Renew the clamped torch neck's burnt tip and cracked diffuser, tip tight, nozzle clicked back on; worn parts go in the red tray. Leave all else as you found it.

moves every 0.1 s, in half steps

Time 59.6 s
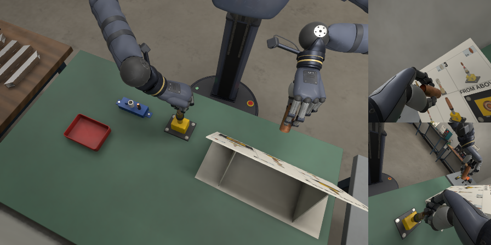C563 R495665350500600500598500518002t514537624i523555625m505554624r490543556l478542551e443605414 L571646328491588454517547587020t514473624i524437625m506439625r490457556l478458551e662612370

R503498503500396500500e576508431
R503498503499398502500
R501500502499398504500e581494443
R501498502499396504500
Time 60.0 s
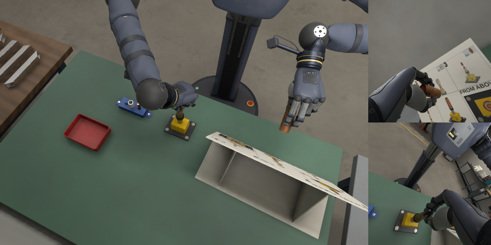C563 R496665350501600499558500582002t514536624i523555625m505553624r490543556l478542551e460606401 L571646328491588454517547587020t514473624i524437625m506439625r490457556l478458551e662612370

R501498502499396504500m501498500
R501498502501424502500e545488479
R501498504501466502500
hold
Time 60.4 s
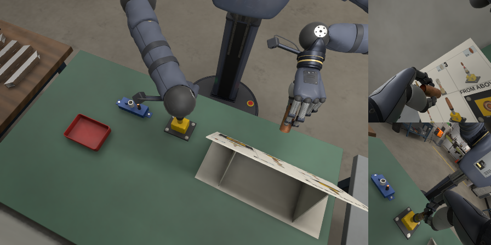C563 R496665350502600501507499600003t515536624i523555625m506552625r490543556l478542551e469605396 L571645328490588454517547587020t514473624i524437625m506439625r490457556l478458551e662611370

hold
Rt499513496
Rt499506498i499497499m500499499
Rt500499500i500501500m500501500
Rt500498500i500502500m500502500
Rt500498500i500503500m500503500
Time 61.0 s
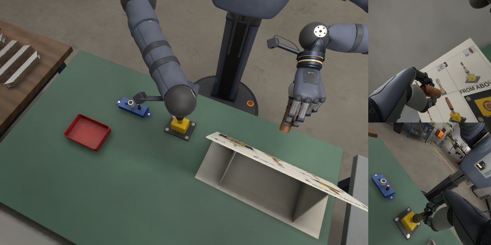C563 R496665351501600501507499600006t516533625i524556626m506553625r490543556l478542551e469605396 L571645328490588454517547587020t514473624i524437625m506439625r490457556l478458551e662612370

Rt500497500i500504500m500504500
Rt500496499i500506500m500509500r500498502l500499502
Rt499496499r500499504l500499503
R498500499t500499500r500498507l501498505
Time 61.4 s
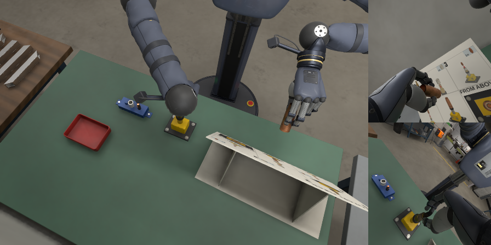C563 R496665351501600501507499600018t515529624i523562625m506561625r490542558l478541553e469605396 L571645328490588454517547586020t514473624i524437625m506439625r490457556l478458551e662612370

Rt500501501m500502501l501499503
Rr500500504l501498503
R500500500499526502500t500501500r500500502l501499503
R500500500498568501500r500500502
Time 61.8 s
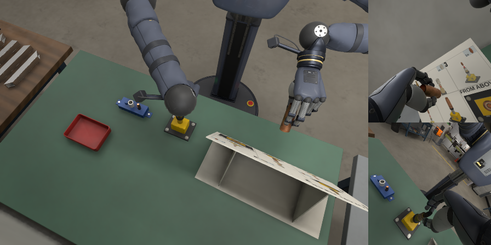C563 R496665351500600500515500599018t515530625i523563625m506563626r490541564l479539557e468605396 L571645328490588454517547586020t514473624i524437625m506439625r490457556l478458551e662612370

R498500501498594499500r500500502l500500502e442506532 Le502500501
R496500501501602498500r500500502
R498498501501602498500r500499501e424500552
R499498502498602499500
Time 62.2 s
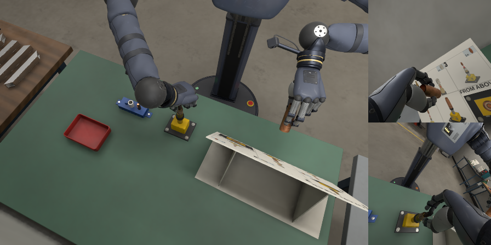C563 R496665351500600500578500563018t515530624i523563625m506563626r490541566l479539559e454606405 L571645328490588454517547587020t514473624i524437625m506439625r490457556l478458551e662612370

R500498500498602499500e422490568
R502498501499602498500
R499498502499602498500
R499498502498602499500e449464567
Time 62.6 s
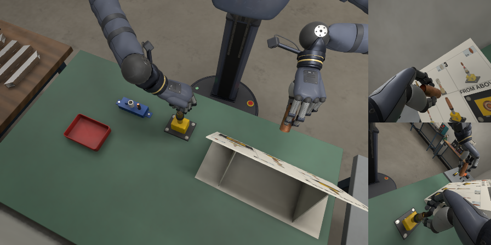C563 R496665351499600500600501491018t515530624i523563625m506563626r490540566l479539559e439604419 L571645328490588454517547586020t514473624i524437625m506439625r490457556l478458551e662612370

R499498502499594498500
R502498501499580498500
R502500501498570499500e504426516
R502498501500562500500
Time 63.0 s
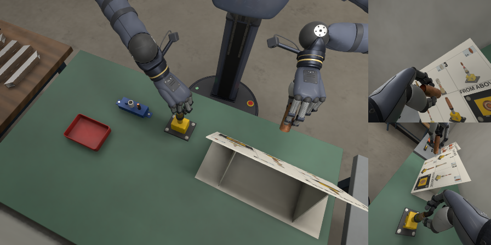C563 R496665351500600500575500434018t515530624i523563625m506563626r490540566l479539559e435591427 L571645329490588454517547586020t514473624i524437625m506439625r490457556l478458551e662612370

R502498501500554500500
R501500502500548500500
R499500502500548500500e518466494
R499500502500552500500e496512499
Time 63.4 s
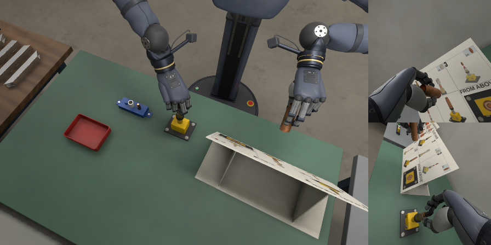C563 R496665351500600500544500410018t515530624i523563625m506563626r490540566l479539559e440578427 L571645328490588454517547587020t514473624i524437625m506439625r490457556l478458551e662612370

R500500500500562500500e482550497
R499498498500572500500e485566488
R499498498500584500500e504552470
R501500498500594500500
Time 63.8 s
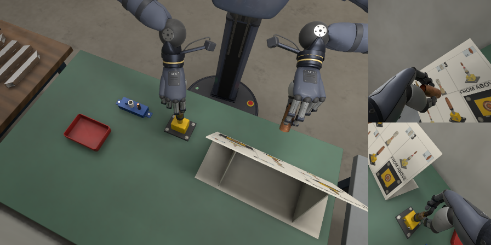C563 R496665351500600501492501400018t515530624i523563625m506563626r490540566l479539559e438589424 L571645328490588454517547586020t514473624i524437625m506439625r490457556l478458551e662611370

R502500499499600502500e552504435
R502500499499602502500
R502500501499602502500e570506432
R499502502502602501500e574494439
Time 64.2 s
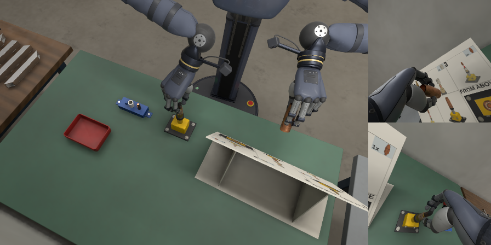C563 R496665351500600499425500434018t515530624i523563625m506563626r490540566l479539559e450591410 L571645328490588454517547587020t514473624i524437625m506439625r490457556l478458551e662611370

R499500502502602501500
R500500500502604501500e566510453
R501500502504602501500e567502460
R502500501502602501500
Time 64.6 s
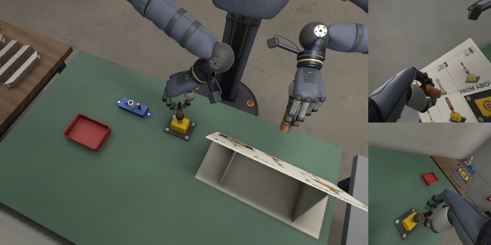C563 R496665351500600500400500505018t515530624i523563625m506563626r490540566l479539559e465592400 L571645328490588454517547586020t514473624i524437625m506439625r490457556l478458551e662612370

R502500501502592501500e548506475 Lt502481494i498508498m500508496
R499502502502574499500e538496483
R499498502500562500500e532488488
R499498502500550500500e537470491
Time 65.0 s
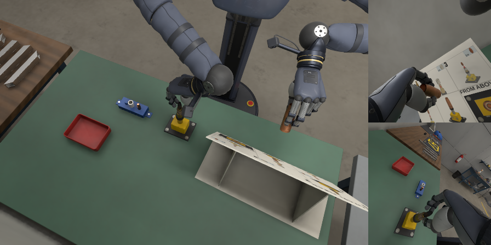C563 R496665351500600501421500561018t515530624i523563625m506563626r490540566l479539559e473592396 L571645328490588454517547586020t514472624i523437625m506438625r490457556l478458551e662612370

R500498500500528500500e528470497
hold
R500500500
hold
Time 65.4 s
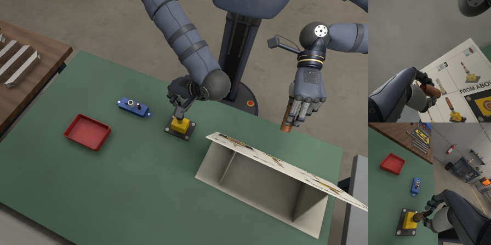C563 R496665351500600500429500571018t515530624i523563625m506563626r490540566l479539559e477588395 L571645328490588454517547586020t514472624i523436625m506438625r490457556l478458551e662611370

Rt500505500i500495500m500494500
hold
Rt500505500i500495500m500494500
Rt500505500i500494500m500494500
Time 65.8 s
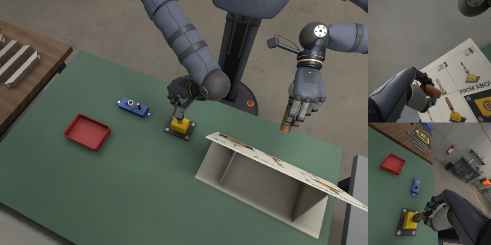C563 R496665351500600501429500571009t515534625i524559626m506558626r490540566l479539559e477588395 L571645328490588454517547587020t514472624i523436625m506438625r490457556l478458551e662611370

Rt499500500i500494500m500494500 Lt501482495i498510497
Rt500502499i500498499m500499499
Rt501508497i499497498m500499498r500500499
Rt501513496i499496498m500497498r500500497l501500498
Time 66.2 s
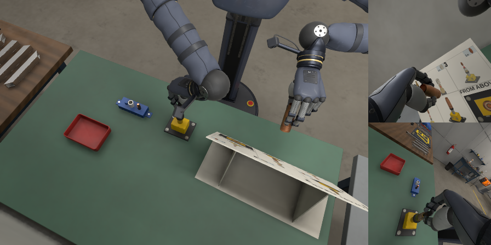C563 R496665351500600500429500570006t515535624i524557626m506554625r490540566l479539559e477588395 L571645328490588454517547586020t514473624i523437625m506438625r490457556l478458551e662612370

R500500500500484500500t501511497
R499498502500444500500i499495498r500500497l501501497
R498498501498412499500r500500497e483460518
R498500501500400500500r500500497l500500498e467468524
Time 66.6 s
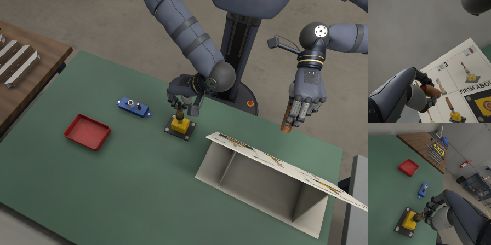C563 R496665351500600500408500539003t516536624i524556625m507554625r490540562l479540556e475584397 L571645328490588454517547587020t514473624i523437625m506438625r490457556l478458551e662612370

R498498501500398500500t500511497i498494498m499497498r500500497l500500498e447488527
R500498500500400500500t500512496m499496498r500500497l500500498e432506532
R498498499498400499500t500512496i498493498l500501498
R498498501498400499500r500501498l500501498
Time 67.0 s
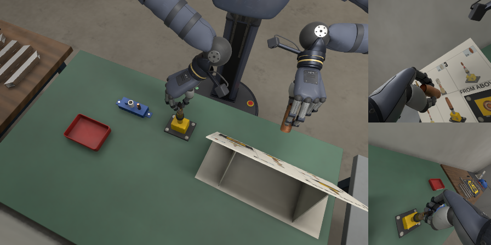C563 R496665351500600500407500463003t516537624i523556625m506553625r490540559l479540554e462583404 L571645328490588454517547587020t514473624i523437625m506438625r490457556l478458551e662612370

R499498502500400500500r500501498l500501498e439480552
R500498500500400500500
R500498500501398498500
R500498500501398498500t500512496i499493497r499501499l500501499e438502564
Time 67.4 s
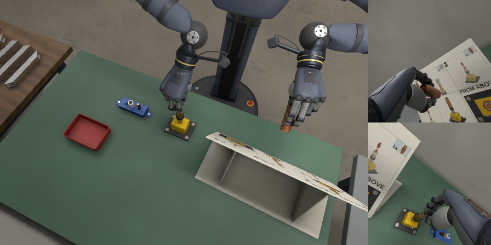C563 R496665351500600501459501409002t516537624i523556626m506553625r490541557l478541552e447581417 L571645328490588454517547586020t514473624i523437625m506438625r490457556l478458551e662612370

R500498500498404499500
R502498501498418499500e468496541
R502500501500428500500r500502499
R502500501500436500500
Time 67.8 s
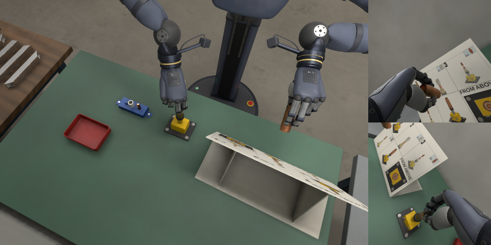C563 R496665351499600500523500403002t516537624i524556625m505553625r490542556l478542551e440580426 L571645328490588454517547586020t514473624i523437625m506438625r490457556l478458551e662611370

R502498501501444498500
R502498501501448498500e488520507
R502498501498450499500
R502498501500448500500
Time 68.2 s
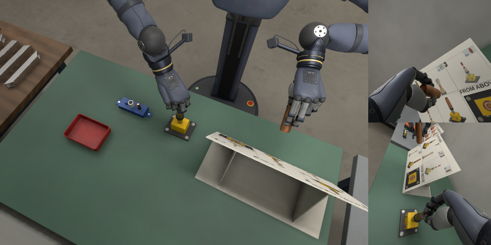C563 R495665351500600500559500419002t516537624i524556625m505553625r490543555l478542551e437584428 L571645328490588454517547587020t514473624i523437625m506438625r490457556l478458551e662612370

R502498501500440500500t499511496i499494498m501497498
R504498501500434500500t499508497i499496499m501498499
R503498503500428500500t499510497i499495499
R503498503500414500500t499511496i498494498m500497498e521550460
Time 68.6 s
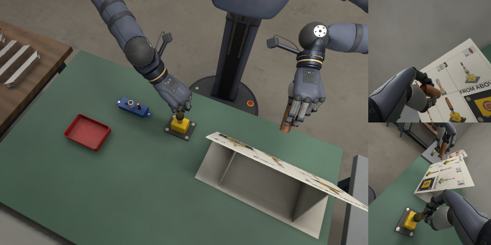C563 R495665350500600500590500456003t515537624i524556626m506554625r490543555l478542551e435598425 L571645328490588454517547587020t514473624i523437625m506438625r490457556l478458551e662612370

R503498503500402500500t499512496m500496498
R503498503500398500500e553528433
R503498503500398500500t500512496
R503498505500396500500e575504429
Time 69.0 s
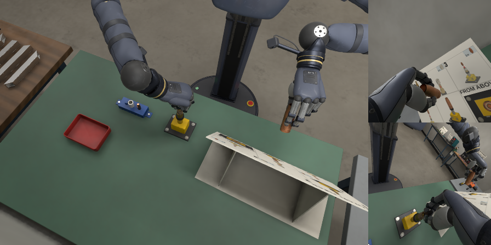C563 R496665350501600499595500530003t515537624i524556625m506554625r490543555l478542551e445606412 L571645328491588454517547587020t514473624i523437625m506438625r490457556l478458551e662611370

R503498505499396502500
R503498505501398504500
R501498504501398504500e577498452
R501498504499398502500
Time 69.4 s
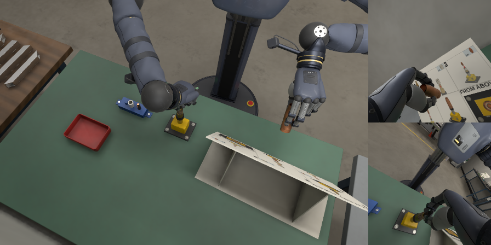C563 R496665350501600500547500588003t515536624i524555625m506553625r490543555l478542551e462606399 L571645328490588454517547587020t514473624i523437625m506438625r490457556l478458551e662611370

R501498502499410502500e552488475
R499500504501448504500
hold
hold
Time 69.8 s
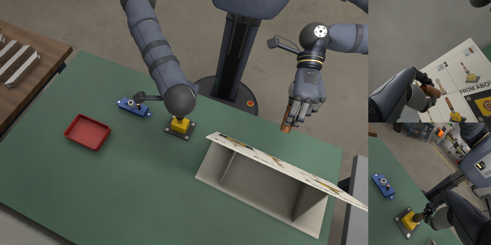C563 R496665350501600500507500600003t515536624i524555625m506553625r490543555l478542551e469605396 L571645328490588454517547587020t514473624i523437625m506438625r490457556l478458551e662612370

R499486504
R499472504
R499468502
R498474499t500508497i499495498m500498499
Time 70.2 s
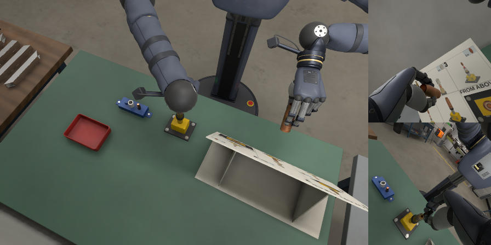C563 R496660351501600500507500600003t515537624i524556625m507554625r490543555l478542551e469603396 L571645329490588454517547586020t514473624i523437625m506438625r490457556l478458551e662612370

R498486499
hold
hold
hold
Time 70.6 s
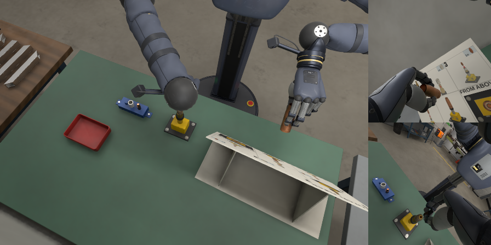C563 R496658351500600500507500600003t515537624i524556625m507555625r490543555l478542551e469602396 L571645328490588454517547587020t514473624i523437625m506438625r490457556l478458551e662612370

R498460499500502500500e505458503
R494426498500508500500e509428506
R486428498502520501500e506438508
R476450498504532499500e502458509
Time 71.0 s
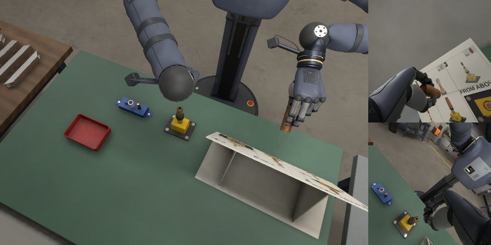C563 R494647350500600501515499599003t515537624i524556625m507555625r490543555l478542551e470591397 L571645328490588454517547586020t514473624i523437625m506438625r490457556l478458551e662612370

R468464496505536497500e496472509
R468474496505536497500e494480509
R470476496504538499500e490488506
R472474495504538499500e490492508
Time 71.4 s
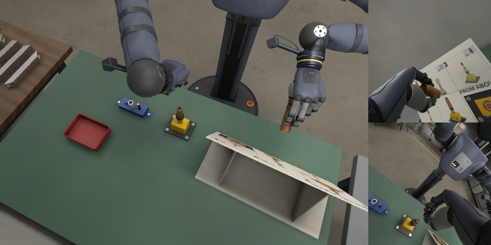C563 R488640349502600504542495591003t515537624i524556625m507555625r490543555l478542551e469586399 L571645328490588454517547587020t514473624i523437625m506438625r490457556l478458551e662612370

R472476497505536497500e488494507
R470478496505536497500
R468480496503536497500
R470482496503536497500e470512513
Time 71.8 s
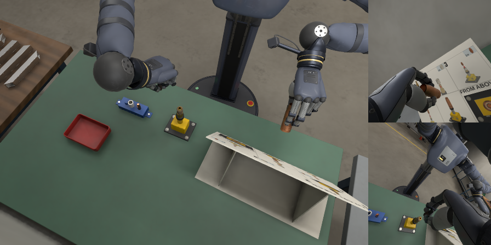C563 R482635348506600506565491575003t515537624i524556625m507555625r490543555l478542551e465586401 L571645328490588454517547586020t514473624i523437625m506438625r490457556l478458551e662611370

R470484496503538497500e465518516
R470486496503538497500e465520516
R470486496503536497500e468514518
R471488499503536497500e466512520
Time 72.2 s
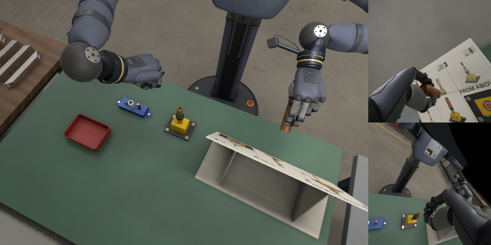C563 R475632347510599507584488554003t515537624i524556625m507555625r490543555l478542551e458589404 L571645328490588454517547587020t514473624i523437625m506438625r490457556l478458551e662611370

R471490499502538494500e460510525
R469492498502536494500e462514527
R470494496501536496500
R470496496501538496500
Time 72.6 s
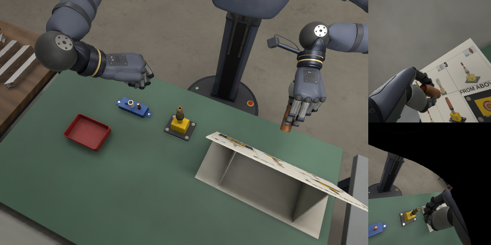C563 R469630347515599504595484528003t515537624i524556625m507555625r490543555l478542551e449592410 L571645328490588454517547586020t514473624i523437625m506438625r490457556l478458551e662611370

R472496497502538494500e462512535
R471496499500536494500t501507498e460516533 Li499509497m500507497
R469498498499536496500e461520537
R469498498499538496500
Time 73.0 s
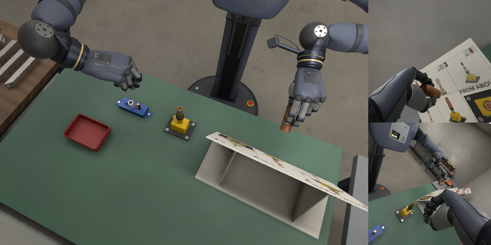C563 R462630346520598500598480500003t516537624i524556625m507554625r490543555l478542551e441595418 L571645328490588454517547586020t513473624i523437625m506438625r490457556l478458551e662612370

R471500499499538496500
R471500499499536496500e467518545
R471500499497536495500
R474498497497534495500
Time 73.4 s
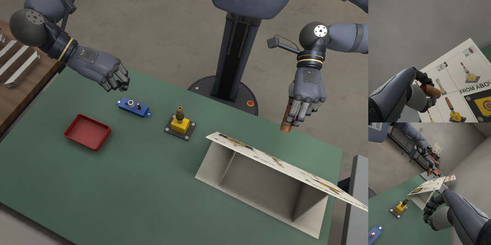C563 R456630345522597493593477472003t516537624i524556625m507554625r490543555l478542551e434599427 L571645328490588454517547587020t513473624i523437625m506438625r490457556l478458551e662612370

R484498500499520496500
hold
R501500498500502500500
hold
